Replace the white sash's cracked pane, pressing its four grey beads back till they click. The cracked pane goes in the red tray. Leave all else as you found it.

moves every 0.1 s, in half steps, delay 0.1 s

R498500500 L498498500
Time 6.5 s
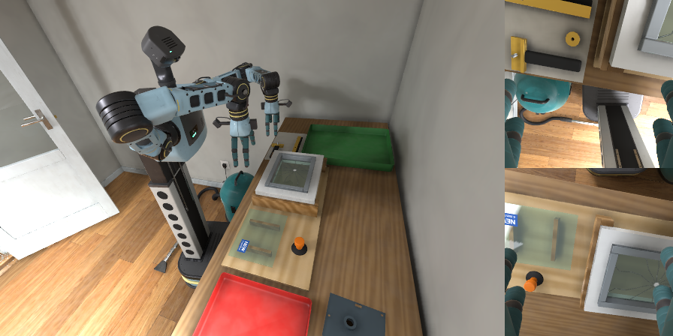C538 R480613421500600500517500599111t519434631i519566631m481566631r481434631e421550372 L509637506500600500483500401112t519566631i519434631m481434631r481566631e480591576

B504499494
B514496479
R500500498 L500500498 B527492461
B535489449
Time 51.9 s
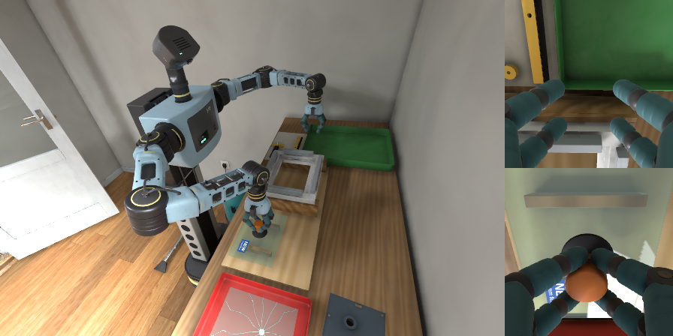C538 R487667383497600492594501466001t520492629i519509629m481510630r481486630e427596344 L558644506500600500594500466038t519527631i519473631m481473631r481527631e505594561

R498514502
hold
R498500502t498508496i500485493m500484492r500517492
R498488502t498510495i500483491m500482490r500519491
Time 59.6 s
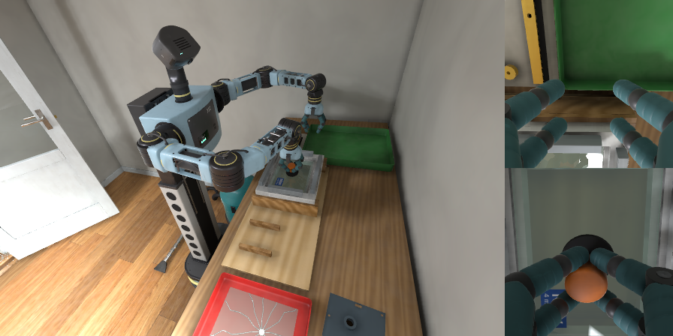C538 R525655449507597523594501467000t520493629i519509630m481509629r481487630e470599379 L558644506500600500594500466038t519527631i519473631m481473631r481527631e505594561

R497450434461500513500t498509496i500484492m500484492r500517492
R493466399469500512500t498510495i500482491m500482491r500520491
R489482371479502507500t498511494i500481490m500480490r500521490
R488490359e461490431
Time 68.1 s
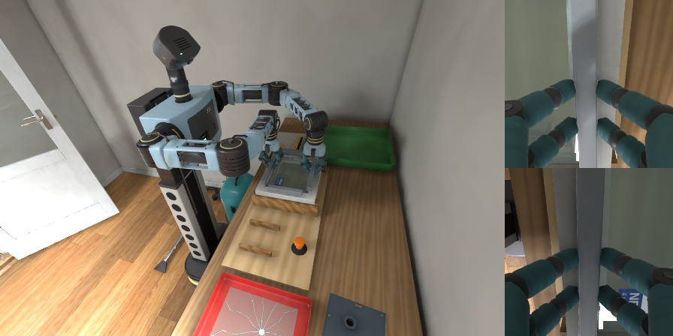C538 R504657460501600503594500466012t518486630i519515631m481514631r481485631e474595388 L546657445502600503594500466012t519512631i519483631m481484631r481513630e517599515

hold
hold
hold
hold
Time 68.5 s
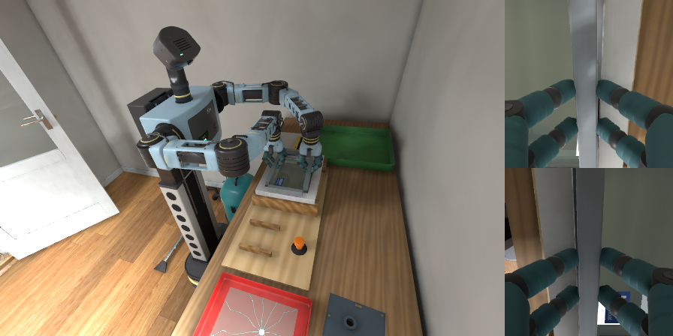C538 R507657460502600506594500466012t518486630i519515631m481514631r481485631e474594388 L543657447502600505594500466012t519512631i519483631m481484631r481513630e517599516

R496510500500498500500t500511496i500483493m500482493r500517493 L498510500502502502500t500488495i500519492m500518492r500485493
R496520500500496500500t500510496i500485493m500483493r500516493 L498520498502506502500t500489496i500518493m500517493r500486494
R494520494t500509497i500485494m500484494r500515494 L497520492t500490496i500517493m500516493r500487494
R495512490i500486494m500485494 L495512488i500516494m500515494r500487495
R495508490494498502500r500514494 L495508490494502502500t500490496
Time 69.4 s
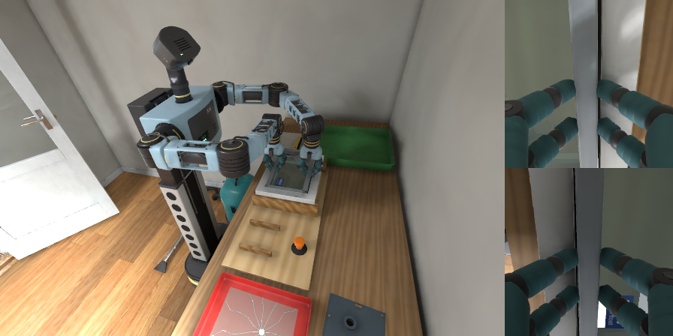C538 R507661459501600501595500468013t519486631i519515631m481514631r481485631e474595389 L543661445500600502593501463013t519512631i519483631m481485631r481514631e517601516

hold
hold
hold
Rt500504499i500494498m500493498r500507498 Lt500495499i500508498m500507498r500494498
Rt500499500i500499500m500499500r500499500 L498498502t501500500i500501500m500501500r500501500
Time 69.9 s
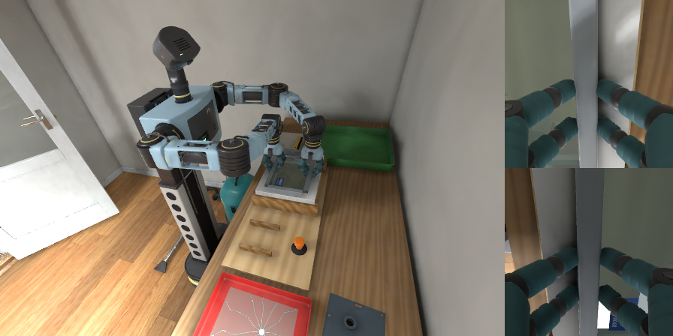C538 R506662459500600500595500468013t519486631i519515631m481514631r481485631e474596390 L544662445500600501593501463013t519512631i519483631m481484631r481514631e517602516

R498496500t500498500i500502500m500502500r500498500 L498496502t500502500i500498500m500498500r500502500
R498492500t500496500i500504500m500504500r500495500 L500492502t500505500i500496500m500496500r500504500
R498484502t500492500i500507500m500508500r500492500 L500484500t500511499i500492499m500491499r500509499
R496476502i500507500m500508500 L500476500i500492499r500508500
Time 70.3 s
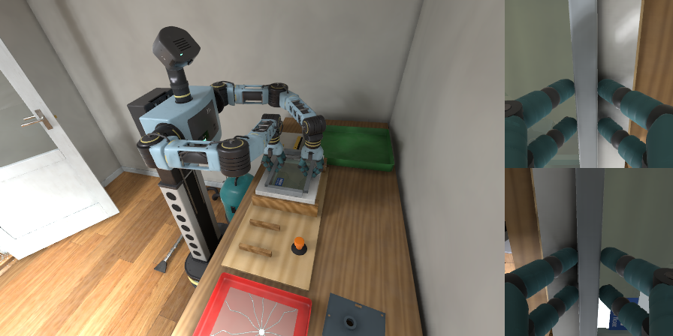C538 R506662459500600501595500468017t519483631i519517631m481517632r481483631e474596390 L544661445500600501593501463018t519515632i519481632m481482631r481516631e517602516

R486478503i500504500m500505500r500496500 L506478496500498500500t500506500i500496500m500496500r500505501
R476484506498502500500t500499500m500502499 L517484493498496500500i500501500m500500501r500502500
R467494510 L525494490m500501500
R467502512500504500500 L527502488498496498500m500501500
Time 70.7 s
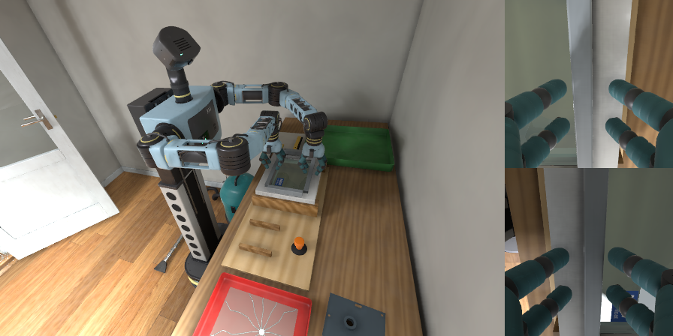C538 R504658460500600500595500468030t519477631i519523631m481523632r481477631e474594390 L546658445499600501593501464032t519524631i519475631m481476631r481523631e517600515

R475512508 L519510491
R486518505 L508516495
R492520501 L502518498
R494522502500500502500 L500522500
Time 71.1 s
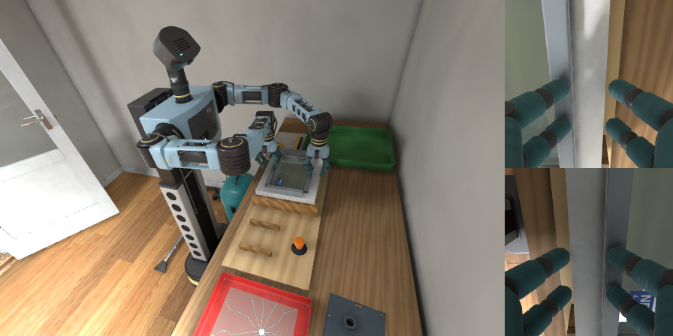C538 R500659461501600500594499466030t519477631i519524631m481524631r481477631e474594390 L549659443500600500594500465031t519523631i519476631m481476631r481523631e516601512

R496524500 L502526500
R498526500i500497500m500497501 L502526498
Ri500496500m500496501 Lm500500501
Ri500495500m500495501
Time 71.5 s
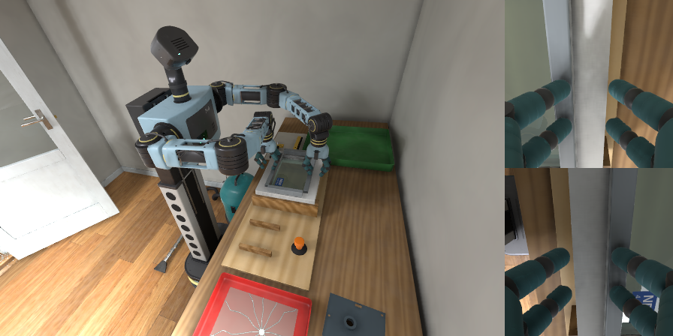C538 R500660461503600500594497466032t519477631i519526631m481526631r481477631e474595390 L549660443500600500594501465029t519523631i519478630m481478630r481523631e516601511

Li500499502m500499502
Ri500494500m500494501
Li500498502
Ri500494501m500494501 Li500498503m500499503
R498516500t500496500i500498501m500498501r500496500 L504516498t500504500i500493503m500494503r500504501
R498500500m500499501 L504500498i500492503m500493503
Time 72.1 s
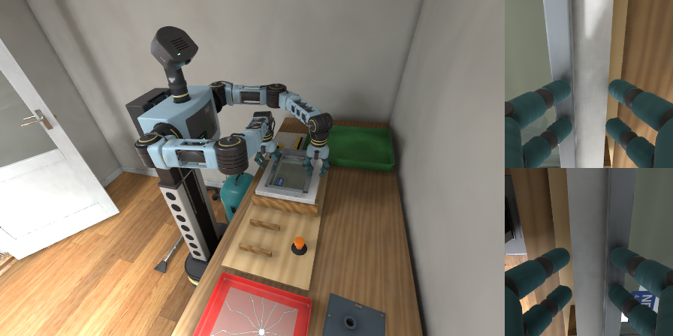C538 R500660461504600499594496466031t519477631i519525631m481525631r481477631e474595390 L549660443499600501594501465029t519523631i519478630m481478630r481523631e516601511

R500478494501494508500i500499501m500499501 L502480504498504498500i500491502m500492502
R503454484502482506500m500499501e495474488 L497454516498516498500m500492502r500502500
R506444470502466504500i500501500m500501500 L486444531498532498500
R507458456500450502500i500502500m500502500 L477456547498550498500i500501499m500500499
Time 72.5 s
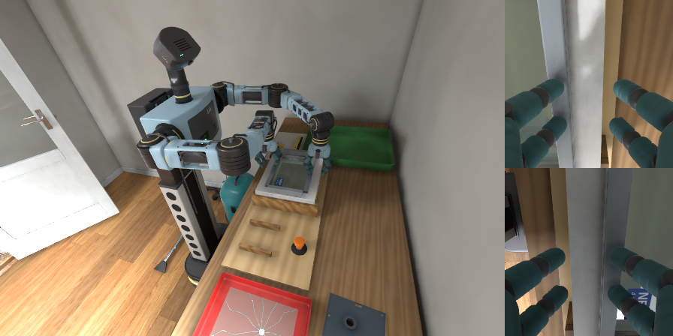C538 R501657460501600500595499469035t519473631i519524632m481525632r481473631e474594389 L550657444499600500593501463040t519527632i519471632m481471633r481526631e516600513

R510480445500438502500i500502499m500502499 L476480556500562498500i500503499m500503499
R518496439500434500500 L480496561500566500500m500503498
R520502435500432500500 L482500561502568500500i500502499m500502499
R520502437500432500500i500501500m500501500 L480502563502568500500
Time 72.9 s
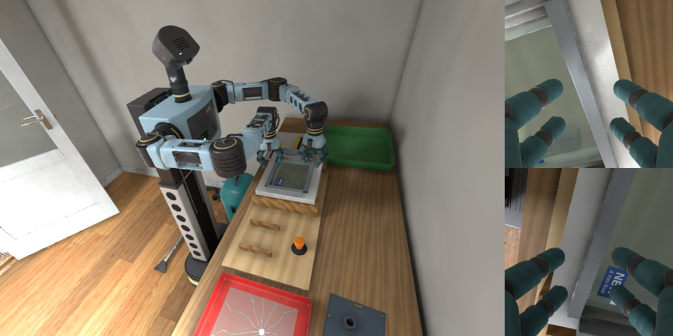C538 R503652452500600500600500501036t519473631i519526631m481526631r481473631e471591383 L547652452500600500576499435039t519527631i519472632m481472632r481527631e517597523

R516500437498430500500 L478500563500570500500
R516500437498430500500 L476500564500568500500
R516500437498430500500 L478500563500568502500
R518502437500430500500e480498471 L478500563502568502500e486494555
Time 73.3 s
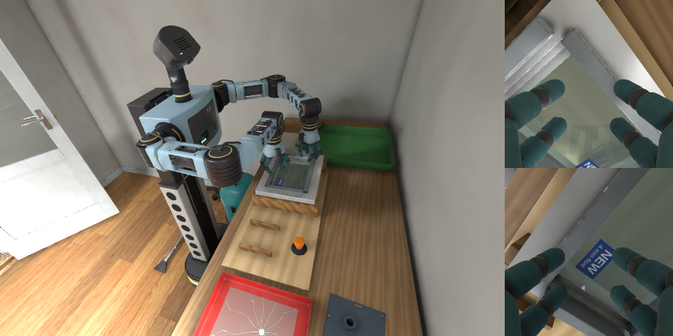C538 R507652442500600500592500540037t519473631i519527631m481527631r481473631e468592376 L543652463501600499545499411038t519527631i519473631m481473631r481527631e516597535

R518502437500430500500 L480500561502570502500
R518500437500430500500 L478500563502570500500
R516500439498432500500 L480500561500568500500
R516500441498434500500 L480502561500566500500
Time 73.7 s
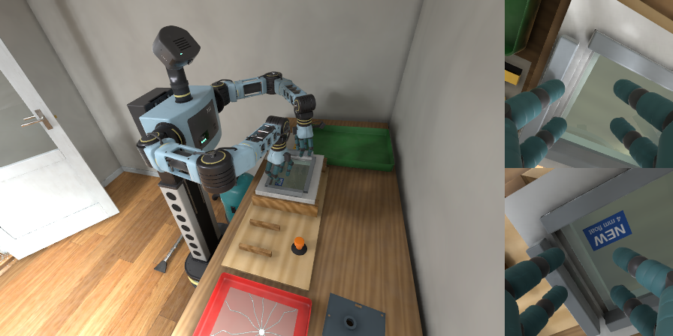C538 R510652431500600500568500573037t519473631i519527631m481527631r481473631e464592370 L540652473500600500506500400038t519527631i519473631m481473631r481527631e513597545

R514506449500442500500 L482506551500556500500
R511512461500456500500 L485510539502544500500
R506514474500472500500 L488512525502528500500
hold
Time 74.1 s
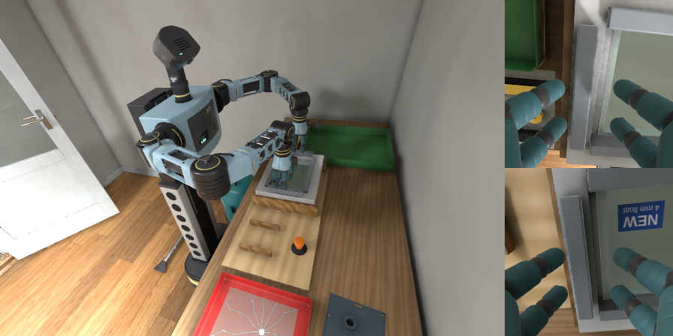C538 R513653422500600500539500592037t519473631i519527631m481527631r481473631e461593366 L537653482500600500472500404038t519527631i519473631m481473631r481527631e509597554

R498504494
hold
hold
hold
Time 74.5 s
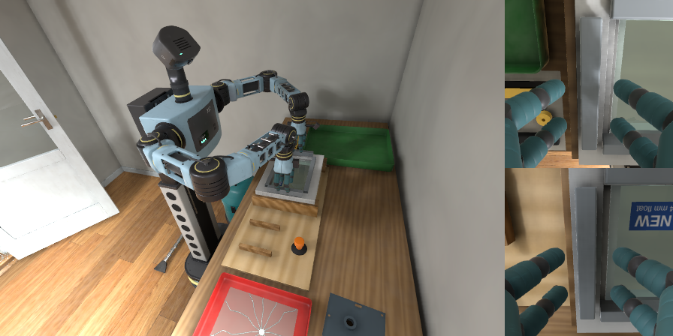C538 R514654421500600500534500594037t519473631i519527631m481527631r481473631e461594366 L536654484500600500466500406038t519527631i519473631m481473631r481527631e508598555

R498512500t500505500i500495500m500495500r500505500 L500512498t500494500i500505500m500506500r500495500
R496524500 L500524498
R496530498t500505500i500495500m500495500r500505500 L500532498t500494500i500505500r500495500
R496528498t500505500i500495500m500495500r500505500 L498528500t500494500i500505500m500506500r500495500
R496518498t500505500i500495500m500495500r500505500 L496518500t500494500i500505500m500506500r500495500
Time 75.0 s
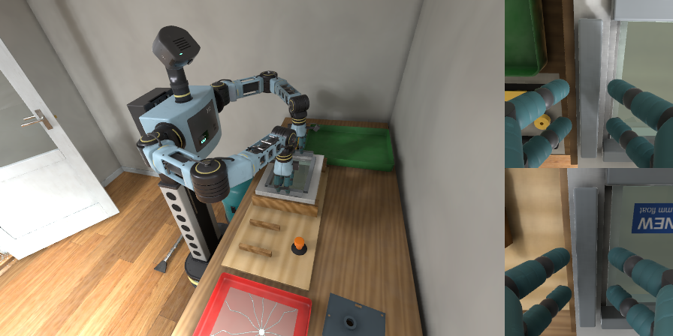C538 R513657421500600500534500594028t519478631i519523631m481523631r481477631e461596366 L537657484500600500466500406028t519522631i519477631m481478631r481523631e509599555

Rt500505500i500495500m500495500r500505500 L496508500t500494500i500505500m500506500r500495500
Rt500505500i500495500m500495500r500505500 Lt500494500i500505500m500506500r500495500
R498500500t500505500i500495500m500495500r500505500 Lt500494500i500505500m500506500r500495500
Rt500505500i500495500m500495500r500505500 Lt500499500i500505500m500501500r500495500
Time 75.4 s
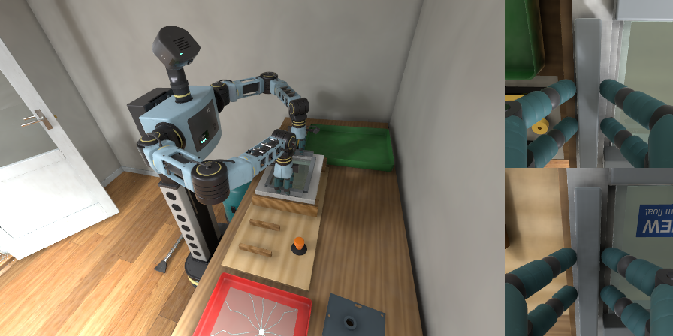C538 R513660420500600500534500594017t519483631i519517631m481517631r481482631e460597365 L537660484500600500466500406017t519515632i519482631m481483631r481518631e509600555

Rt500500499i500499500m500499500r500502500 L498498500i500500499r500497500
R498494500t500505498i500492497m500493497r500507497 L498494500t500493497i500508497m500509496r500493497
R498488502t500510496i500485494m500485494r500514494 L498486498t500487495i500515494m500517493r500486494
R501474514502500504500t500514495i500479491m500480491r500520491e511484513 L493474485496500496500t500484493i500521491m500522490r500481491e502496496
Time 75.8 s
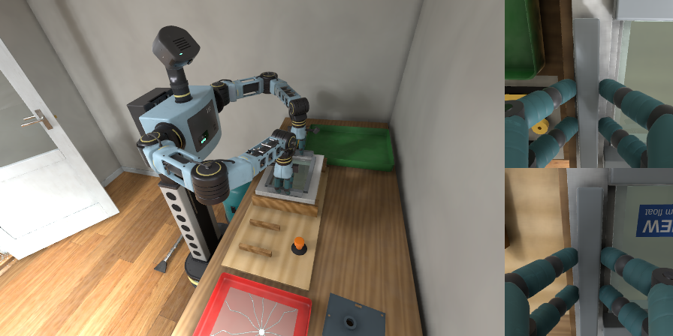C538 R513660420500600500534500594015t519485631i519516632m481516631r481484631e461597365 L537659484500600500466500406015t519514632i519483631m481484632r481515632e509599555

R504464526503500508500i500480491r500519492 L486464473495500490500t500486494e505488492
R508470537505500514500t500512495 L483470463495500486500e507488488
R507482539505500514500r500518492 L483482461495500486500e509492483
R506494528505500510500 L488494471497500490500e507496488
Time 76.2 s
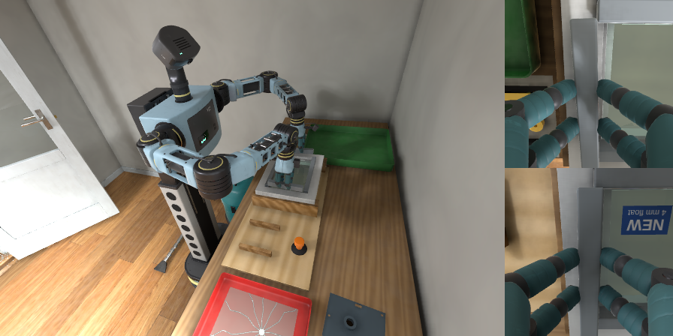C538 R514655424496600501534500594012t519487631i519515631m481515631r481486631e463594368 L535655480505600498466500406012t519512631i519484631m481485631r481514631e509598554

hold
hold
hold
hold
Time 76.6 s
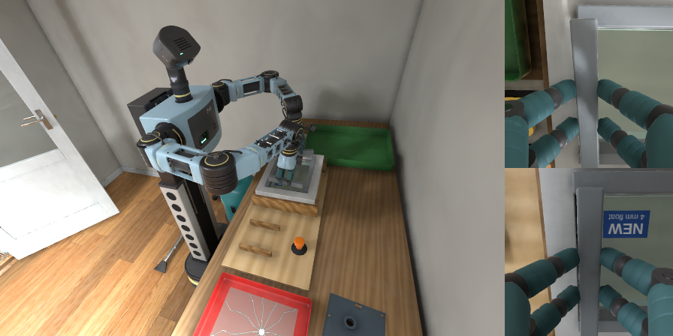C538 R515654428491599503534500594012t519487631i519515631m481515631r481486631e465595372 L535654477509600497466500406012t519512631i519484631m481485631r481514631e510597553

hold
R498510500500498500500t500511496i500482492m500483492r500516493 L496510498500506498500t500488495i500518492m500519492r500484493
R498520498t500510496i500484493m500484493r500515494 L494520498500510498500t500489496i500517493m500518493r500485494
R502520496t500509496m500485493r500514494 L488520499t500490496i500516494m500517493r500486494
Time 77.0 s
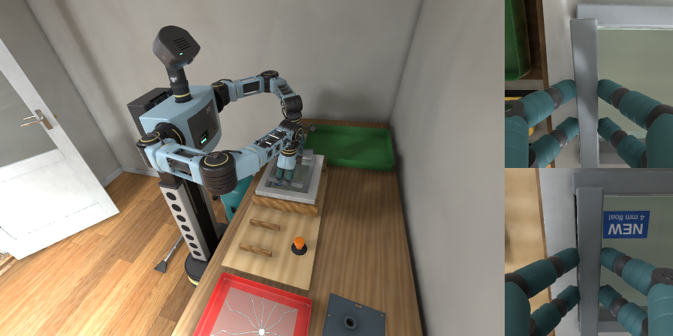C538 R515655428491600504534500594012t519487631i519515631m481515631r481486631e465595372 L534654477509600497466500406012t519512631i519484631m481485631r481514631e510597553

R508512495500498498500i500485494m500486494r500513495 L486510503500504500500m500516493
R504508496497498490500t500508497 L490506503503502510500i500515494r500487494
R500510498493498481500i500486494 L496510500507500519500t500491496m500515494r500487495
R496518500493500481500m500487495r500512495 L500520498507500519500
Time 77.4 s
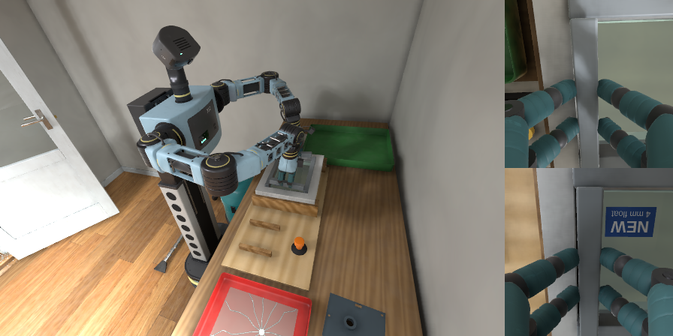C538 R516658427492600503533500595012t519486631i519515631m481515631r481486631e466596372 L533657477509600497462500407013t519513631i519484631m481485631r481514631e510598553

R494524498 L502526498
R494522494 L502522502i500514495r500487495
R493516489 L503516508t499491497
R495508492t500508497
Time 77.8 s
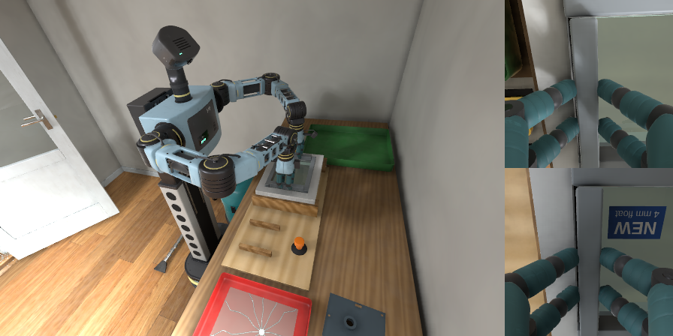C538 R516661427500600500532500595012t519486631i519515631m481515631r481486631e464597370 L533661477500600499462500407013t519513631i519484631m481485631r481515631e511600550

L500504504
hold
hold
Rt500504499i500493498m500493498r500506498 L498500498t500495499i500507498m500507498r500494498
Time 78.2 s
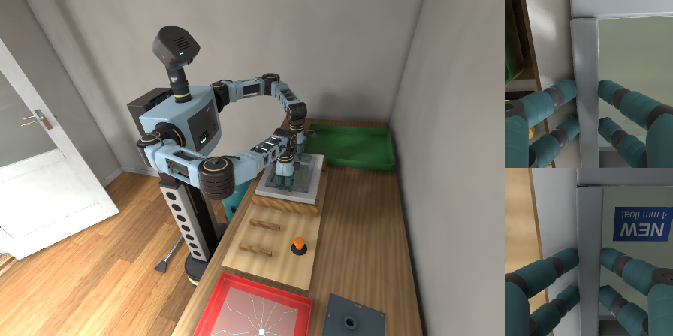C538 R515662426500600500532500595013t519486631i519515631m481515631r481486631e464597370 L534662478500600499462500407013t518513631i519484631m481486631r481515631e511600551

Rt500499500i500499500m500499500r500499500 L498498498t500499500i500499500m500500501r500499500
R498496498t500498500i500502500m500502500r500498500 L498496498t500502500i500498500m500498500r500502500
R498492498t500496500i500504500m500504500r500496500 L498492500t500504500i500496500m500496500r500504500
R498484500t500492500i500507500m500507500r500492500 L498484500t500510499i500492499m500492499r500509499
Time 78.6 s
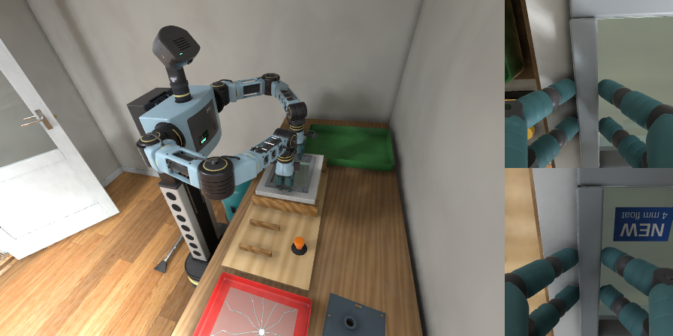C538 R515662426500600500533500595016t519484631i519517631m481517631r481484631e464597370 L534662478500600499462500407017t519515632i519482631m481484632r481516631e511600551

R496476500m500507500 L498476502m500492499
R493478489m500504500r500495500 L501478512500498500500i500497500m500495500r500504500
R487484479500502500500 L506484522502496500500t500502500m500498500
R486494471 L510494531502494500500
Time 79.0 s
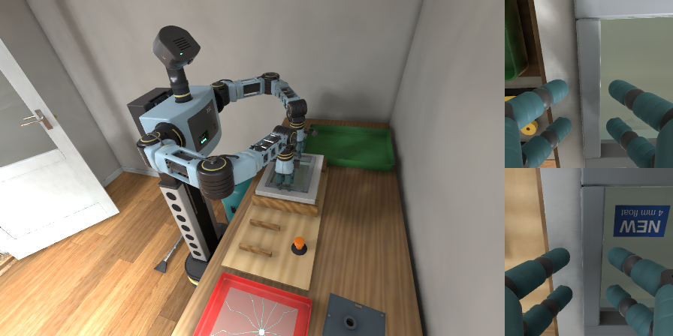C538 R515659425500600500533500595030t519477631i519523632m481523631r481477631e463596369 L534658479500600499463500407032t519524631i519476631m481477631r481524631e510599551

R486502469i500500499 L510502533502492500500t500499500
R490512477 L506512522
R493518487 L501518512
R496520496e500502500 L500520504
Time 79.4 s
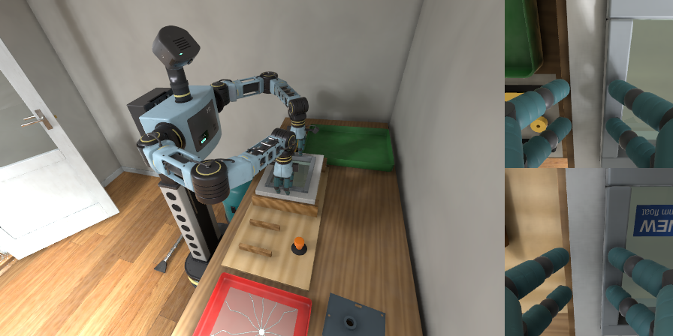C538 R513659421500600501533499594030t519477631i519523631m481523631r481477631e461596366 L536659483500600500466500406030t519523631i519477631m481477631r481523631e509599555

R496522496 L500522504500500500500
R498524496i500499501 L500524504
R498526496 L500526504
Lt500500501
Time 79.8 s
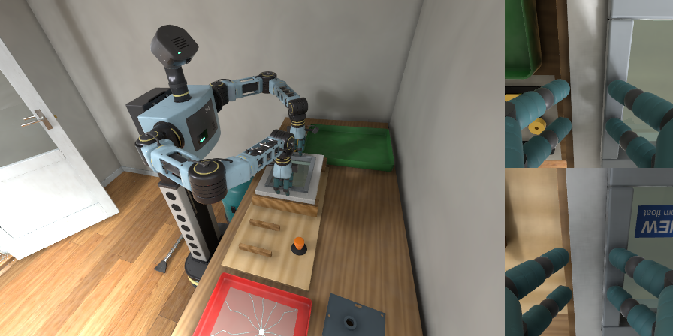C538 R513660421501600502533498594031t519477631i519524630m481524631r481477631e460596365 L536660483500600498466498406030t519523630i519477631m481477631r481523630e508599555

hold
Lt500499500i500504499m500504499r500498500
R498526496494500504500 Lt500496499i500509498m500509498r500493499
Rm500499501 Lt500492498i500514496m500514496r500488497
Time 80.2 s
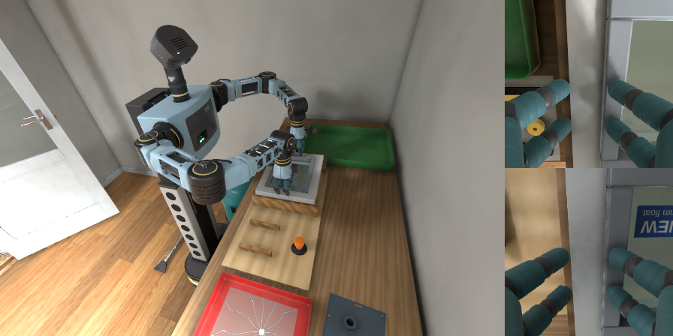C538 R513660421502600503533497594030t519477631i519524630m481524630r481477631e460596365 L536660483500600497466497406028t519522630i519478631m481478631r481522630e508600555

Ri500498502
R500524496t500497500i500501502m500502501r500497500
R500514498t500485500i500515502m500515501r500485500 L503510508t500498500i500499500m500499500r500496500
R500498498t500481500i500523501m500523500r500481500 L503494508t500510502i500483503m500483503r500513503
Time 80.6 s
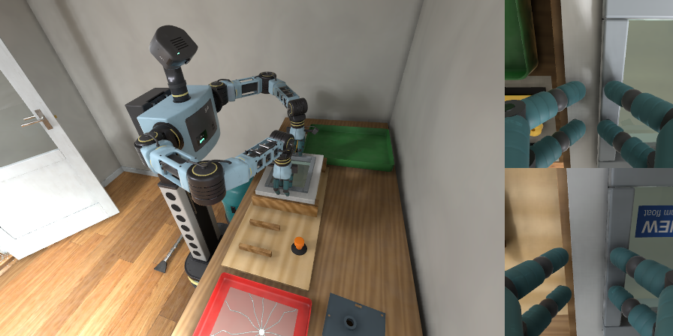C538 R513660420502600503534497594033t519475631i519525631m481525631r481476631e460596365 L535660483501600497466498406013t519520629i519490627m481490627r481514628e508600555

R492470497i500525501m500526500r500483500 L499466514t500520503i500470504m500470504r500527504
R484436499i500526500m500525499 L493434522t500522502i500470503m500470503r500528503
R457412491i500511499m500507499 L475410540
R427408481i500498499m500497500 L456408561
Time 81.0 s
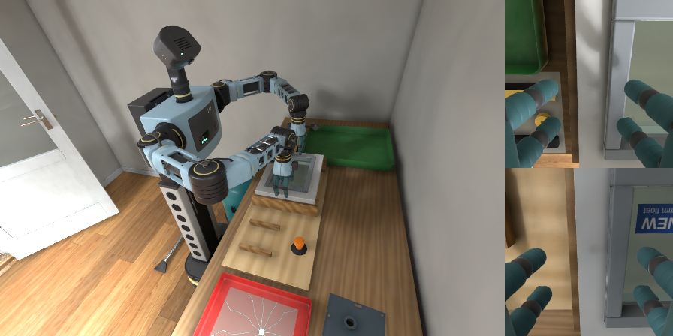C538 R512654420500600501533499594075t519458631i519549632m481550631r481458631e459595364 L536654486500600499466499406059t519539632i519464632m481464632r481537632e508598557

R408416474i500493499m500492500 L445416574
R406426471e439464456 L446426579
R422440475i500496500 L455440567
R441456480 L466456552
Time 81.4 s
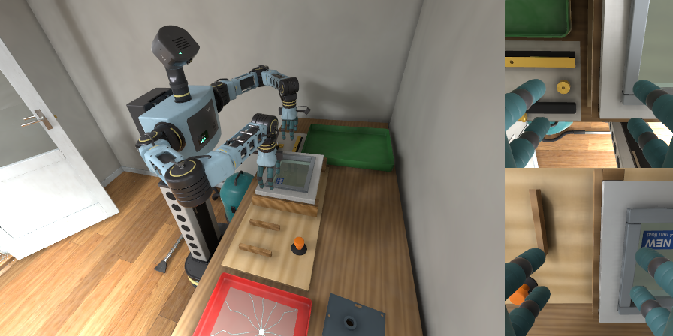C538 R498640415501600500533499594071t519457631i519545631m481544631r481457631e451588357 L528640497501600499466500406070t519543631i519457631m481457631r481543631e500594567

R463472487 L478472533
hold
hold
hold
